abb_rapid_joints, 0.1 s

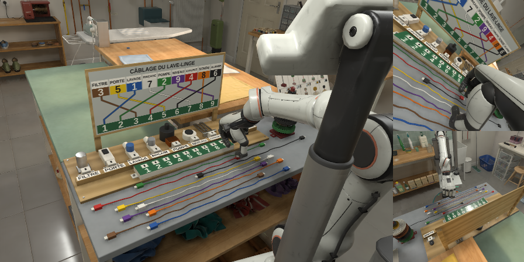R joints 3 -20 131 -10 37 -24, 507 -20 122, 1 -16 -99, 99 14 -1, 26, tips 22 30 160, 24 93 157, 9 61 106, -14 57 94, -30 55 85. Torso joints 360. Base. Camera -285 420 727, 81 -30 -51, -31 -95 6
MoveAbsJ [3.5,-19.5,130.8,-10.1,36.5,-23.6], vmax, fine, tool0;
g_MoveTo 26.2;
Set_thumb [22.3,29.8,159.7];
Set_index [24.2,93.3,156.9];
Set_middle [8.6,61.2,105.8];
Set_ring [-14.3,57.1,93.7];
Set_little [-30.3,55.3,84.9];
Set_torso [360.0];
Set_base [0.0,0.0,0.0];

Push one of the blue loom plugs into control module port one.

MoveAbsJ [-5.4,-17.4,131.7,-20.0,32.7,-7.5], vmax, fine, tool0;
g_MoveTo 14.9;
Set_thumb [24.4,40.6,154.9];
Set_index [24.0,91.4,156.4];
Set_middle [8.5,61.4,105.9];
Set_ring [-14.0,57.0,94.0];
Set_little [-29.8,55.5,84.7];
